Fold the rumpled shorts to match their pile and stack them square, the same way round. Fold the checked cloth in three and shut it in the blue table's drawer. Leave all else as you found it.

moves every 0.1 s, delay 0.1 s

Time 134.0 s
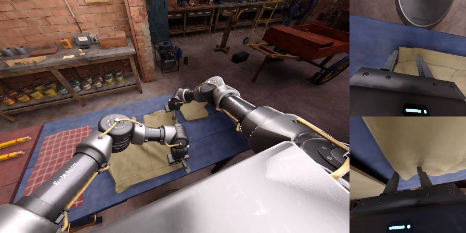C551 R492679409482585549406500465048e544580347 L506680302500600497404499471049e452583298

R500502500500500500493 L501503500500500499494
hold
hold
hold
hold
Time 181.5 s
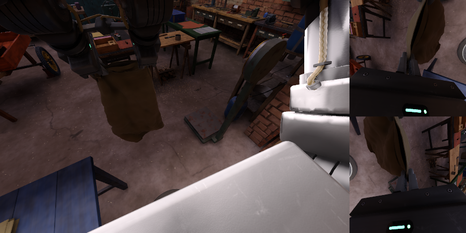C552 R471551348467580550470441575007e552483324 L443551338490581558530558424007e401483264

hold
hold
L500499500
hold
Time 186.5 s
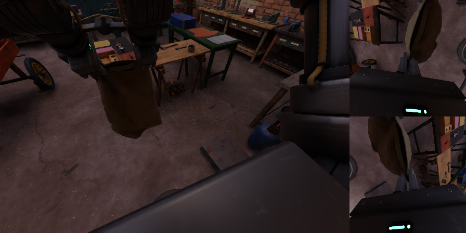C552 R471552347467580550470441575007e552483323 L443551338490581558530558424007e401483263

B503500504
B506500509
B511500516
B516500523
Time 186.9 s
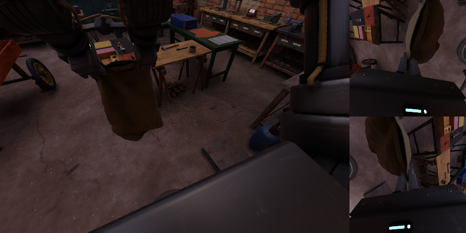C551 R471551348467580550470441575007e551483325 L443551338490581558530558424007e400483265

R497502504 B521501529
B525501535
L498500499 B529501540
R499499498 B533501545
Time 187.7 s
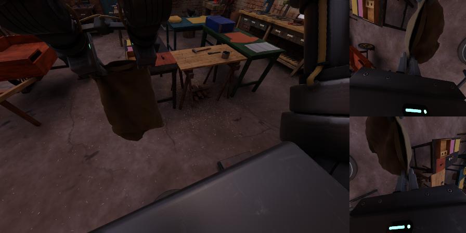C551 R470551348467580550471441575007e547483327 L443551338490581558530558424007e398483264

L498499499 B550503568
B553504572
R499499499 B555504577
B557504578
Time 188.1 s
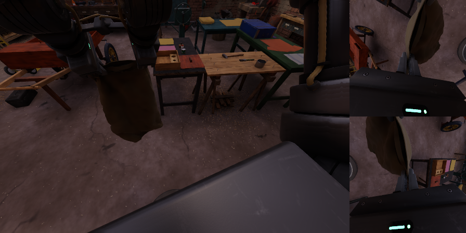C552 R470551347467580550471441575007e551483324 L443551338490581558530558424007e400483264

L498500499 B560505581
R499500499500499500500 B561505584
B561505583
B562505584
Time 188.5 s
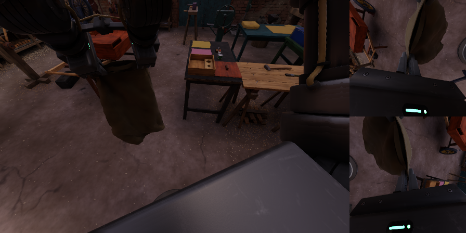C552 R470551347467580549470441575007e547483328 L443551338490581558530558424007e398483263

R499499498 B562505585
B562505585
B561506584
B562506585
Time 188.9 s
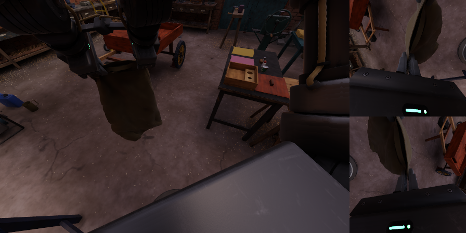C552 R470551347466580549470441575007e551483324 L443551338490581558529558424007e400483264

B560505580
B559505578
B557505578
B554505575
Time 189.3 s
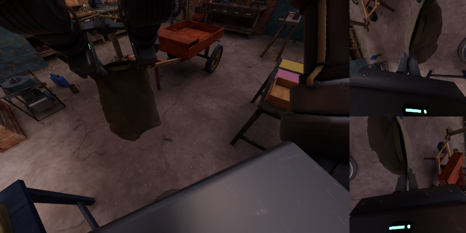C552 R470551347467580549470441575007e551483323 L443551338490581558530558424007e400483263

B553505572
B550504566
B548504562
B544503558
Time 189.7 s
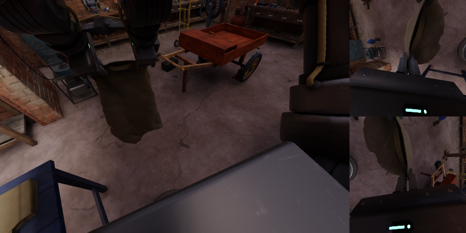C552 R470551347467580549470441575007e552483324 L443551338490581558530558424007e401483264

R502499499 B540503552
B536503546
L501498497 B533502541
B529502534
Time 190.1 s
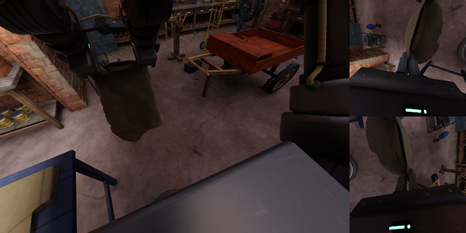C552 R470551347467580549470441575007e550483326 L443551338490581558530558424007e399483264

L501499499 B525501528
B520501523
R503498499 B516501518
L502498498 B512501514
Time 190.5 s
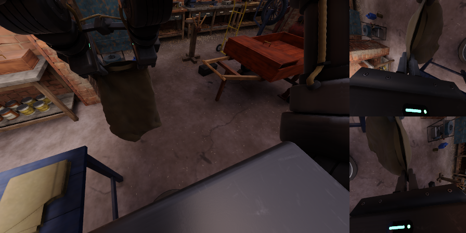C552 R471551347467580549470441575007e551483324 L443551338490581558530558424007e401483264

R502498498 L502498498 B507501508
B503501504
B505501502
B514501502
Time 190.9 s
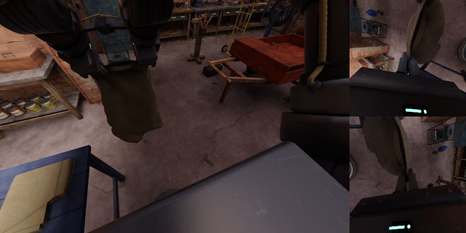C552 R471551348467580549470441575007e552483324 L443551338490581558530558424007e401483264

B524501500
R497502504500501499500 B534500494
R497503506 B543500490
B552499490
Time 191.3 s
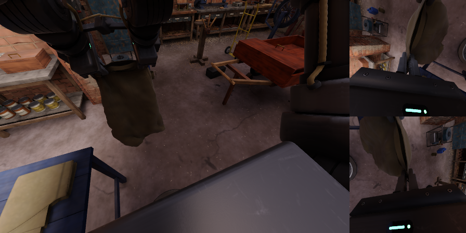C551 R471551348467580550471441575007e552483324 L443551338490581558530558424007e401483265

B557499490
B562499491
B566498493
B568498493
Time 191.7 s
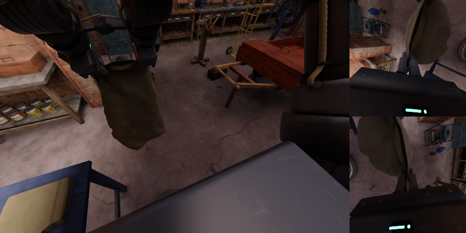C551 R471551348467580550471441575007e551483324 L443551338490581558529558424007e401483265

B569498495
B568498497
B567498498
B562498500
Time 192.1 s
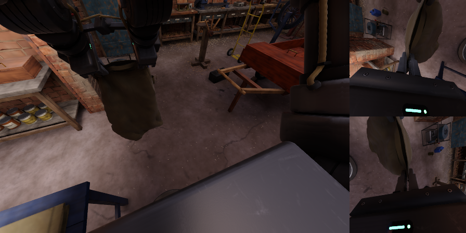C552 R471551347468580550471441575007e551483326 L443551338490581558530558424007e400483267

B557498501
B549498502
B541499503
B532499504
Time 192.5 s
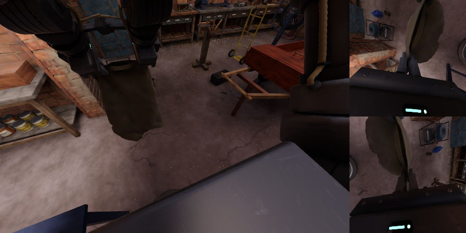C552 R471551347468580550471441576007e551483324 L443551338490581558530558424007e401483265

R502498496 B523499503
B513499502
B505499502
B501499506
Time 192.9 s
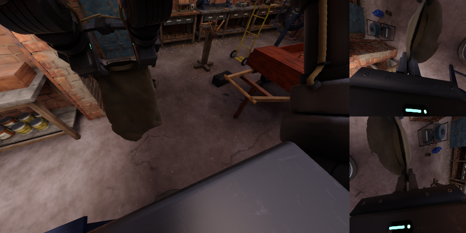C552 R471551348468580550471441575007e552483323 L443551338490581558530558424007e401483263

B500499511
B502499518
B503499526
R498501501 L497501501 B505499534
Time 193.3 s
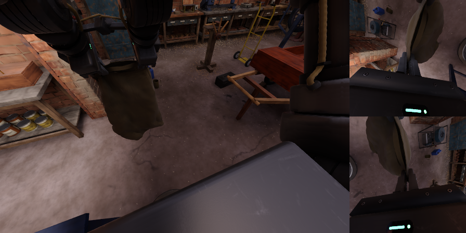C551 R471551348467580550471441575007e551483324 L443551338490581558529558424007e401483265

R498500500500499500500 B506499540
B506499546
B506499552
R500499498 B507499558
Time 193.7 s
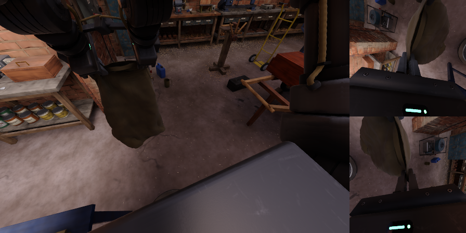C552 R471551347467580550470441575007e552483324 L443551338490581558530558424007e401483264

L499499499 B509499563
B510499569
L498500500 B510499573
R499500500 B510499579
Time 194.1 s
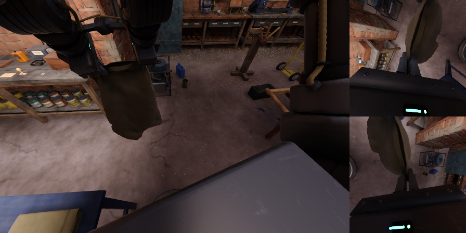C552 R470551347467580550470441575007e551483323 L443551338490581558530558424007e400483264

B510500582
L499498497 B511500585
L499498498500499500500 B512500588
B512500589
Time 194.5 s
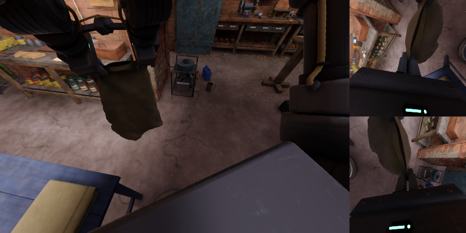C551 R470551348467580550470441575007e548483326 L443551338490581558530558424007e399483261

L500500500 B512500592
B512500592
B513500592
B513500592
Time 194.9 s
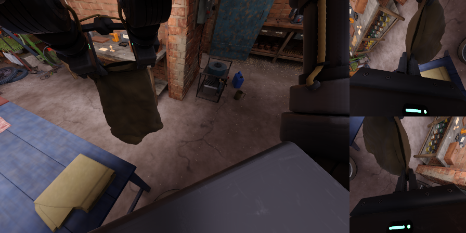C552 R470551347467580550470441575007e548483325 L443551338490581557530558424007e399483261

B512500591
B512500588
B512500586
B511500584
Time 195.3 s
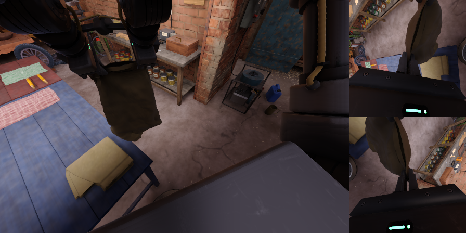C552 R470551347467580550470441575007e548483326 L443551338490581558530558424007e399483261

B511500580
B510500574
B510499571
B509499567
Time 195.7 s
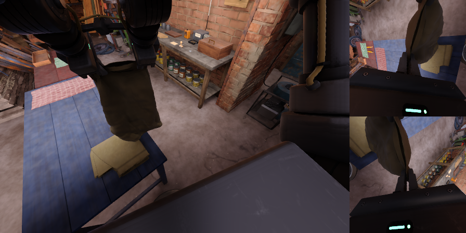C552 R470551347467580550470441575007e552483324 L443551338490581558530558424007e401483264

L501499499 B509499561
L501499500 B508499555
B507499547
R502499500 B506499541
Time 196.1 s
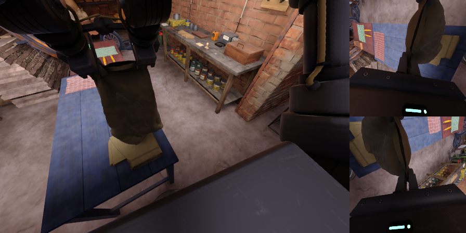C552 R470551347467580550470441575007e550483325 L443551338490581558530558424007e400483263

R503499499 B505499534
L502499499 B504499526
B503499518
R502499500 B502499511
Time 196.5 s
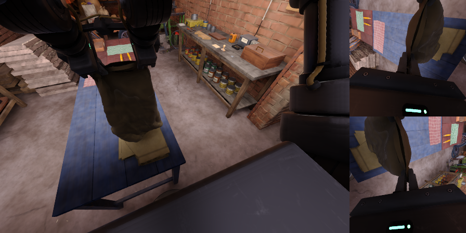C551 R470551347467580550470441575007e552483324 L443551338490581558530558424007e401483264

L501499500
R502499500
hold
hold
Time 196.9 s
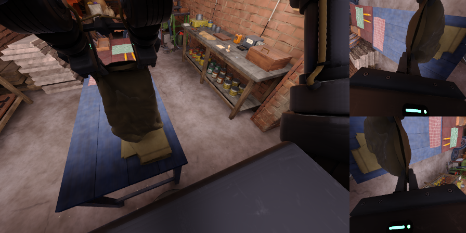C551 R471551348467580550470441575007e552483324 L443551338490581558530558424007e401483264

hold
hold
B500500500
hold
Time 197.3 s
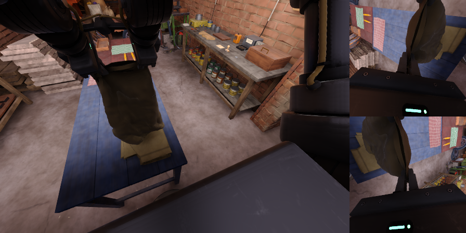C552 R471551348467580550470441575007e552483324 L443551338490581558530558424007e401483264

hold
hold
hold
hold
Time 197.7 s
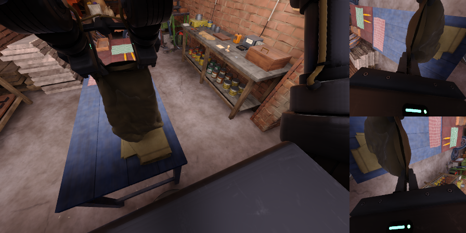C551 R471551348467580550470441575007e552483324 L443551338490581558530558424007e401483264

hold
hold
hold
hold
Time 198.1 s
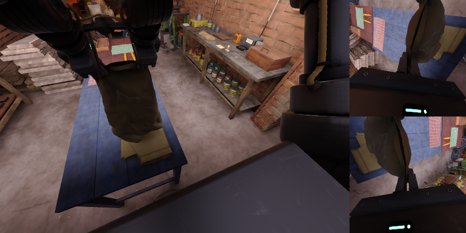C551 R471551348467580550470441575007e552483324 L443551338490581558530558424007e401483264

hold
hold
hold
hold
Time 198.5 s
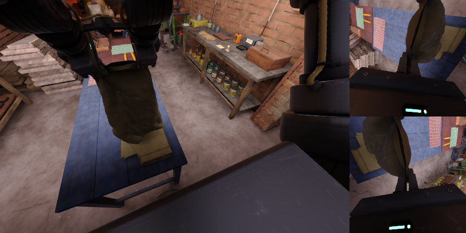C551 R471551348467580550470441575007e552483324 L443551338490581558530558424007e401483264

hold
hold
hold
hold
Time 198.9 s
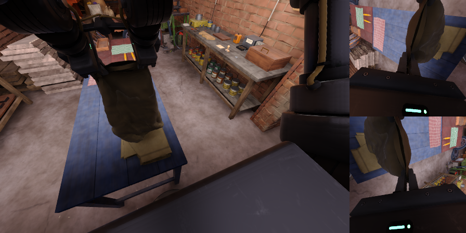C551 R471551348467580550470441575007e552483324 L443551338490581558530558424007e401483264

hold
hold
hold
hold
